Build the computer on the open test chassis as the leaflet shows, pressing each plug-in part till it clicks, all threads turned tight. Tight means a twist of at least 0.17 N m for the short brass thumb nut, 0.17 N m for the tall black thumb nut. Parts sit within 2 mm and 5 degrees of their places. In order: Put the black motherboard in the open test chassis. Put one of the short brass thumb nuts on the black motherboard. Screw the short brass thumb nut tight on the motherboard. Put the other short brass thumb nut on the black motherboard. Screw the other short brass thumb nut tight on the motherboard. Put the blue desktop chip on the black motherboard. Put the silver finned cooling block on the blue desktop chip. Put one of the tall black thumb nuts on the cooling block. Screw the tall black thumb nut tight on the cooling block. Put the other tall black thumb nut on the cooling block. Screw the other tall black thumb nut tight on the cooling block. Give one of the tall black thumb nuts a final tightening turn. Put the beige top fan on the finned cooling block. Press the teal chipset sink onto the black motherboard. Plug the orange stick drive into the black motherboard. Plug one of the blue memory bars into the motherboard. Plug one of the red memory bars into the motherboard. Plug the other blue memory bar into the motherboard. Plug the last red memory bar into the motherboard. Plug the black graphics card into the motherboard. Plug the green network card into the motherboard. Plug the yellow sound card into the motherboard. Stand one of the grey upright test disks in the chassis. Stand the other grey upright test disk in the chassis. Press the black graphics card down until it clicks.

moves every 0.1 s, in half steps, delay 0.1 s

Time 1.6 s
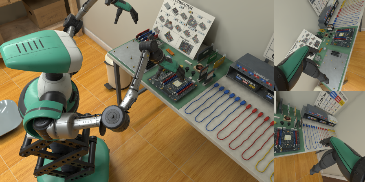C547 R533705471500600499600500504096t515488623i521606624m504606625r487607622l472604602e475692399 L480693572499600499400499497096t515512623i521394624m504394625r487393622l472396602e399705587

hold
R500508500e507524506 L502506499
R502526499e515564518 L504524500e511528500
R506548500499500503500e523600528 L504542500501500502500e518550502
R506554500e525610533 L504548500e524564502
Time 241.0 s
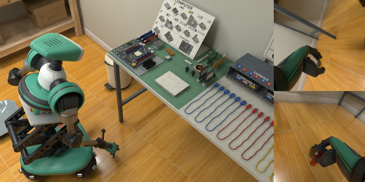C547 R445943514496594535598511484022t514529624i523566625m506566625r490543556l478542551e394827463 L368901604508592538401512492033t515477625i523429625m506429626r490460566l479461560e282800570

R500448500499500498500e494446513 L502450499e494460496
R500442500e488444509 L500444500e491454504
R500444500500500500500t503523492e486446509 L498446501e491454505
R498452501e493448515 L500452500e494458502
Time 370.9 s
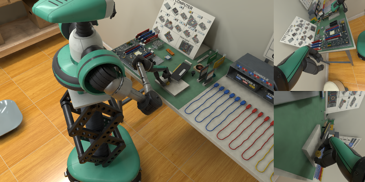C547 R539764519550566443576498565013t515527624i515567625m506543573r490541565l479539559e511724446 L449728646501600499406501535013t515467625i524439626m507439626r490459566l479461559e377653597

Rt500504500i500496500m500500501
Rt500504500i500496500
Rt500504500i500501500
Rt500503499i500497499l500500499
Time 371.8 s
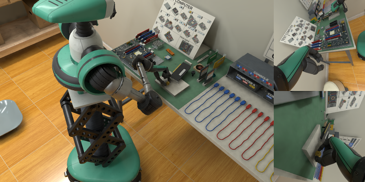C547 R539764519550566443576498565008t515531624i515564625m506543571r490540563l479539557e511724446 L449728646501600499406501535013t515467625i524439626m507439626r490459566l479461559e377653597

Rm500500497r500500497l500500498
Rt501510497m500500497r500500497l500500498
hold
R500498500m500500497r500501497l500501498
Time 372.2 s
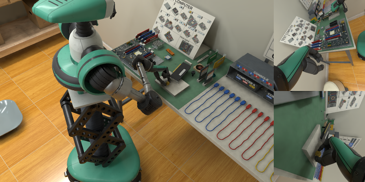C547 R539764519550566443576498565008t515532624i515564625m506544567r490540559l479540553e511724446 L449728646501600499406501535013t515467625i524439626m507439626r490459566l479461559e377653597

R500494500
R500490500501500502500m500500497l500501498
R500486500503500503500
R502488499507500508500m500501498r499501499l500501499
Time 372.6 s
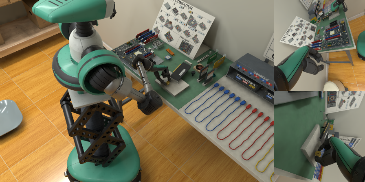C547 R539762519549567444576498565008t515532624i515565625m506544564r490541557l478541552e511724446 L449728646501600499406501535013t515467625i524439626m507439626r490459566l479461559e377653597

R504492499513500512500
R507494495522500519500
R507494497531500525500m500501500r500502499
R509494496534500528500
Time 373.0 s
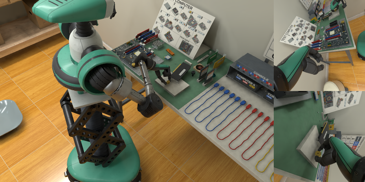C547 R540761519537582457577499564008t515532624i515565625m506545563r490543556l478542551e511724440 L449728646501600499406501535013t515467625i524439626m507439626r490459566l479461559e377653597

R509496496534500528500
R509494496534500528500
R509494496535500530500e498496449
R509496496535500530500
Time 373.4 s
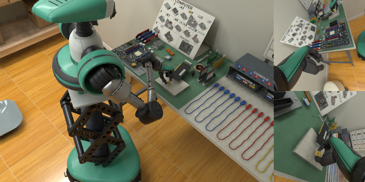C547 R540761519521595476577499564008t515532624i515565625m506545563r490543556l478542551e510725430 L448728646501600499406501535013t515467625i524439626m507439626r490459566l479461559e377653597

R511498496535500530500
R509500495535500530500
R509500495535500530500
R506502493535500530500
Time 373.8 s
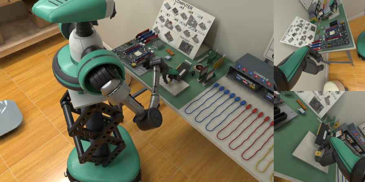C547 R542761519497600503577500564008t515532624i515565625m506545563r490543556l478542551e508724420 L449728646501600499406501535013t515467625i524439626m507439626r490459566l479461559e377653597

R506502493535500530500
R505504492535502530500
R506504493535502530500
R506506493535500530500
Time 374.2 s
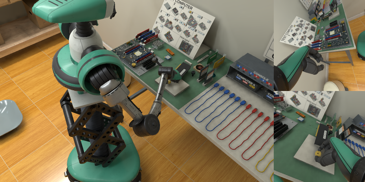C547 R542762519479595524577501563008t515532624i515565625m506545563r490543556l478542551e504724412 L449728646501600499406501535013t515467625i524439626m507439626r490459566l479461559e377653597

R506504493537500529500
R505506492533500526500e489494472
R504504494528500524500
R503504497522502518500
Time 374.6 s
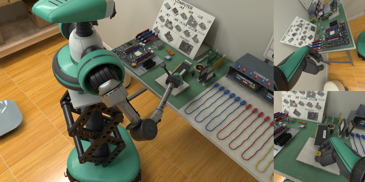C547 R542762519460580546577502564008t515532624i515565625m506545563r490543556l478542551e502723406 L449728646501600499406501535013t515467625i524439626m507439626r490459566l479461559e377653597

R502502499515502511500
R499502498507500508500
R502498499503500503500
hold
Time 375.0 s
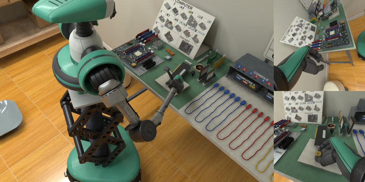C547 R542762519457575550578502563008t515532624i515565625m506545563r490543556l478542551e501723406 L448728646501600499406501535013t515467625i524439626m507439626r490459566l479461559e377653597

R500500500
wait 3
R500500500t500509498
R500504500
hold
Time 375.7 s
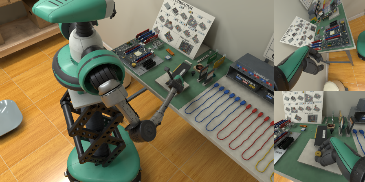C547 R542763519458575550578502563008t515532624i515565625m506545563r490543556l478542551e501723406 L449728646501600499406501535013t515467625i524439626m507439626r490459566l479461559e377653597

R497504499
hold
Rt500507498i501493499
Rt500502500i500497500
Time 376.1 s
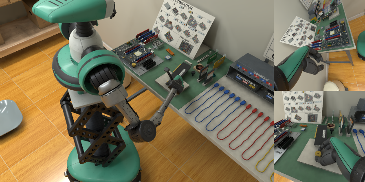C547 R542763519458575550578501563008t515532624i515565625m506545563r490543556l478542551e501724406 L448728646501600499406501535013t515467625i524439626m507439626r490459566l479461559e377653597

Rt500499500i500500499
Rt500498500i500501499
Rt500498500i500502500
Rt500497500i500502500
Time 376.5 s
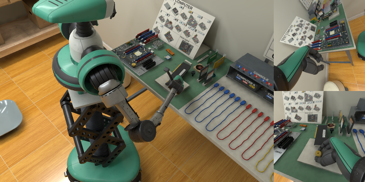C547 R542763519458575550578502563011t515530624i515567625m506545563r490543556l478542551e501724406 L449728646501600499406501535013t515467625i524439626m507439626r490459566l479461559e377653597

Rt500493500i500505500m500499502r500499501l500499501
Rt500493500i500504500m500499505r500499502l500500503
Ri500502501m500500506r500498506l500499503
Rm500500506r500499504l501498506
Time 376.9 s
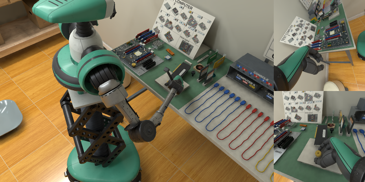C547 R542763519458575550578502563020t515523624i515571625m506544567r490542558l478541553e501724405 L449728646501600499406501535013t515467625i524439626m507439626r490459566l479461559e377653597

Rm500500506r500498506
Rm500500502r500499505l500500503
R500498500m500500502l500500502
R500490500m500500502r500500502
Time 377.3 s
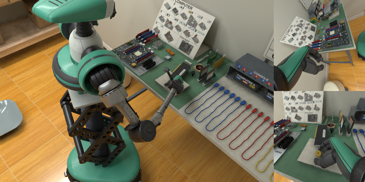C547 R542763519458575550578502563020t515523624i515571626m507544572r490540565l478539558e501724406 L449728646501600499406501535013t515467625i524439626m507439626r490459566l479461559e377653597

R500480500500498500500r500500501
R502468499499494496500l501500501
R501462502497488493500m500500501
R499466503494478485500
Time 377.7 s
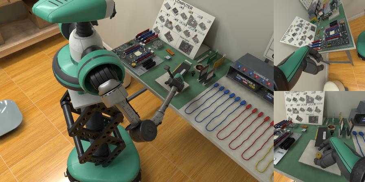C547 R542757519457578547574500568020t515523624i515571626m507544574r490540566l479539560e503722405 L448728646501600499406501535013t515467625i524439626m507439626r490459566l479461559e377653597

R500474504492468479500
R500478504491462476500
R500478504492460473500
R497478503491460471500
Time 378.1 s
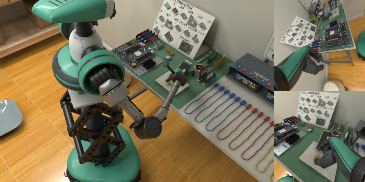C547 R542753519461586533556493583020t515523624i515571626m507544574r490540566l479539560e508719408 L449728646501600499406501535013t515467625i524439626m507439626r490459566l479461559e377653597

R497478503489460472500
R495478504490460474500
R495478504490460474500
R495480504490460474500
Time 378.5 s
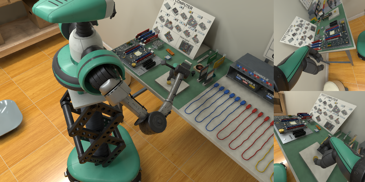C547 R542749519472595517528491596020t515523624i515571626m507544574r490540566l479539560e513716412 L449728646501600499406501535013t515467625i524439626m507439626r490459566l479461559e377653597

R495480504490458474500
R496478501492460473500
R496480501492460473500
R496482501491466476500
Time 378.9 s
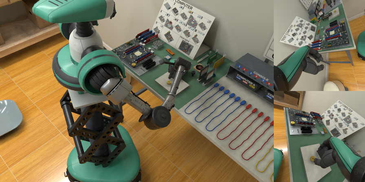C547 R542745519490599504494495600020t515523624i515571626m507544574r490540566l479539560e518712416 L449728646501600499406501535013t515467625i524439626m507439626r490459566l479461559e377653597

R496486501493472481500
R496490501495480487500
R498494501497488493500
R500496500499494496500
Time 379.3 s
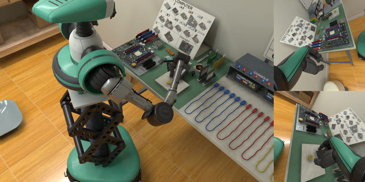C547 R542743519499600500482500598020t515523624i515571626m507544574r490540566l479539560e520710419 L449728646501600499406501535013t515467625i524439626m507439626r490459566l479461559e377653597

R500498500
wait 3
L500498500
R500498500e504500499 Le499504498
Re506506498 Le499508496
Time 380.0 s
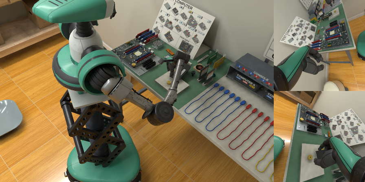C547 R542743519499600500481500598020t515523624i515571626m507544574r490540566l479539560e520710419 L449728646501600499406501535013t515467625i524439626m507439626r490459566l479461559e377653597

Re506512500 Le499510496
Re508516499 Le498512494
R500496500e509518501 L500496500e500514494
Re511522500 Le499518492
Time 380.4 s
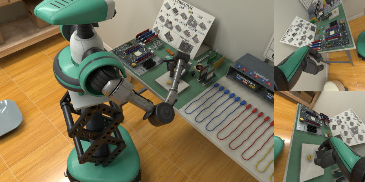C547 R542743519499600500481500598020t515523624i515571626m507544574r490540566l479539560e522713419 L448728646501600499406501535013t515467625i524439626m507439626r490459566l479461559e377656596

Re513524501 Le499520492
Re514526503 Le501524491
Re516530503 L500496500e501526491
R500496500e517530504 Le503526490
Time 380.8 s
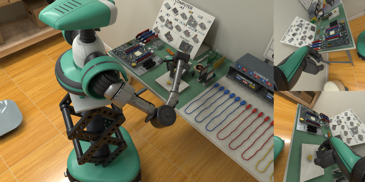C547 R542743519499600500481500598020t515523624i515571626m507544574r490540566l479539560e525718420 L448728646501600499406501535013t515467625i524439626m507439626r490459566l479461559e377660595

Re517532506 Le503528490
Re517532506 Le503528490
Re520532507 Le505528490
Re520534507 Le507530489
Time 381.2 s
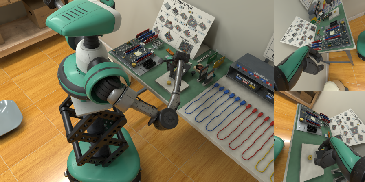C547 R542743519499600500481500598020t515523624i515571626m507544574r490540566l479539560e528725421 L448728646501600499406501535013t515467625i524439626m507439626r490459566l479461559e378666593

Re521534509 Le507530489
Re521534511 Le507530491
R498498501e521532511 L499498498e507530491
Re521532511 Le509530490
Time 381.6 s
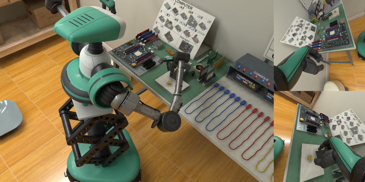C547 R542743519499600500481500598020t515523624i515571626m507544574r490540566l479539560e533732423 L449728646501600499406501535013t515467625i524439626m507439626r490459566l479461559e379672591

Re522532513 Le510530492
Re522532513 Le512532493
R500500500e525532514 L500500500e512532493
R499500498500500500500e525532514 Le514532492
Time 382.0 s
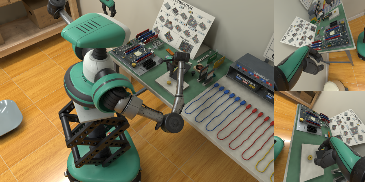C547 R542742519499600500481500598020t515523624i515571626m507544574r490540566l479539560e537738426 L448728646501600499406501535013t515467625i524439626m507439626r490459566l479461559e381678589

R500500500e525532516 L500500500e516532492
Re527532520 Le516532492
Re524528519 Le515530494
R500500500e518522514 L500500500e513524495
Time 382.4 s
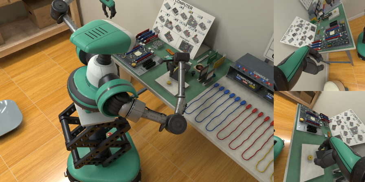C547 R542743519499600500481500598020t515523624i515571626m507544574r490540566l479539560e543745430 L448728646501600499406501535013t515467625i524439626m507439626r490459566l479461559e384685587

Re512516510 Le510518498
Re509514507 L499502498e508514499
L500502500e506510500
R500502500 Le504506500
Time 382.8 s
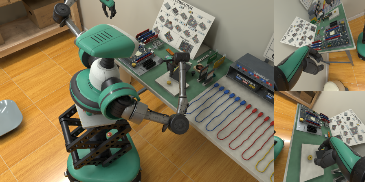C547 R542743519499600500481500598020t515523624i515571626m507544574r490540566l479539560e545748432 L448728646501600499406501535013t515467625i524439626m507439626r490459566l479461559e386688587

R500502500
hold
hold
hold
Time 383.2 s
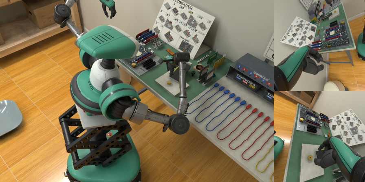C547 R541743519499600500481500598020t515523624i515571626m507544574r490540566l479539560e545748432 L448728646501600499406501535013t515467625i524439626m507439626r490459566l479461559e386688587

hold
Re500496494
Re503472475
R498500501e506448459
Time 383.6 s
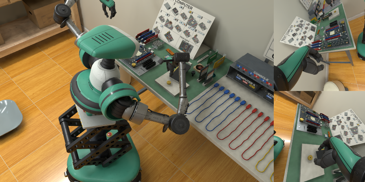C547 R541743519499600500481500598020t515523624i515571626m507544574r490540566l479539560e546745430 L449728646501600499406501535013t515467625i524439626m507439626r490459566l479461559e386688587

Re504438454
R500498500e499436458
Re496436461
R500498500502498499500e493438464
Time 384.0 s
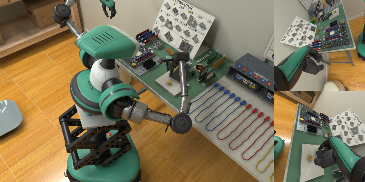C547 R542743519499600499481501598020t515523624i515571626m507544574r490540566l479539560e546732421 L448728646501600499406501535013t515467625i524439626m507439626r490459566l479461559e386688587

Re491438471
Re490442474
Re492458484
hold
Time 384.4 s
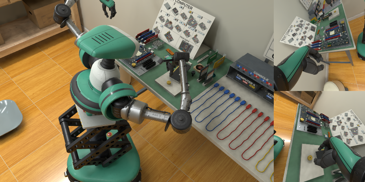C547 R542743519500600500481500598020t515523624i515571626m507544574r490540566l479539560e544721416 L449728646501600499406501535013t515467625i524439626m507439626r490459566l479461559e386688587

hold
hold
hold
R500492500
R500480500
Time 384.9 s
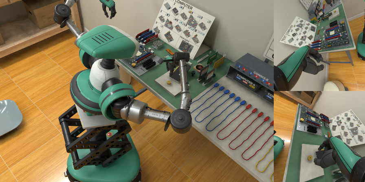C547 R542743519499600500481500598020t515523624i515571626m507544574r490540566l479539560e544720416 L449728646501600499406501535013t515467625i524439626m507439626r490459566l479461559e386688587

R498468501500492500500
R500466500500482500500
R502486499500464500500
R502510499500448500500
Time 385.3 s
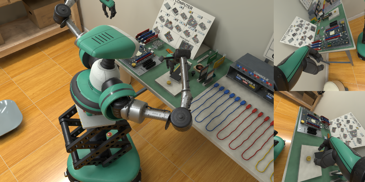C547 R542737519500600500472500596020t515523624i515571626m507544574r490540566l479539560e545720419 L448728646501600499406501535013t515467625i524439626m507439626r490459566l479461559e386688587

R502526499499436503500
R502528499498432501500e514518542
R502530499500430500500e513514551
R502528499500430500500e512514553
